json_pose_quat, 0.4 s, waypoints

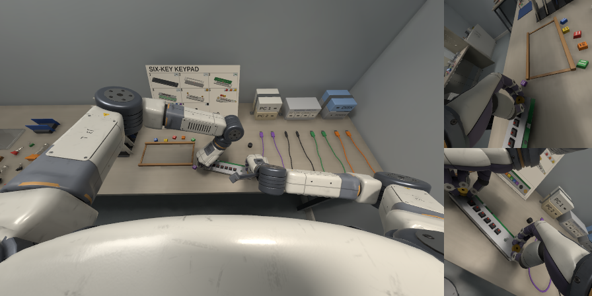R 368 -118 38, 0 0 -100, 100 5 0, 12, tips 15 34 124, 23 61 125, 6 61 125, -10 43 56, -22 42 51. L 412 65 37, 0 0 -100, 45 -89 0, 11, tips 14 -34 124, 24 -62 125, 5 -60 125, -10 -43 56, -22 -42 51. Base. Head 0 58. Camera 119 0 627, 53 0 -85, 0 -100 0
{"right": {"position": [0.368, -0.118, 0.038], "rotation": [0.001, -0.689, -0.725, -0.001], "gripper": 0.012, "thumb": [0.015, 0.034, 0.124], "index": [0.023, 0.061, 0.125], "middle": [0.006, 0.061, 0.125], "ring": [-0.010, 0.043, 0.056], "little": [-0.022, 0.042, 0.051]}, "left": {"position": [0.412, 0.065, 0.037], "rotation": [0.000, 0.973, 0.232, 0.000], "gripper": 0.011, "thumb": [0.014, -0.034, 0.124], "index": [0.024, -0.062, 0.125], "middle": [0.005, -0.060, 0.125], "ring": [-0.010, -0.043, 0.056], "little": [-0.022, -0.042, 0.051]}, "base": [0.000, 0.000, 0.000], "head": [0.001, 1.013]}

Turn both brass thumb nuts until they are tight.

{"right": {"position": [0.368, -0.118, 0.042], "rotation": [-0.001, -0.627, -0.779, 0.000], "gripper": 0.019, "thumb": [0.015, 0.030, 0.124], "index": [0.023, 0.064, 0.125], "middle": [0.005, 0.065, 0.125]}, "left": {"position": [0.412, 0.065, 0.042], "rotation": [0.000, 0.950, 0.311, 0.001], "gripper": 0.019, "thumb": [0.014, -0.030, 0.124], "index": [0.024, -0.066, 0.125], "middle": [0.005, -0.064, 0.125], "ring": [-0.011, -0.043, 0.055]}, "head": [0.002, 1.013]}
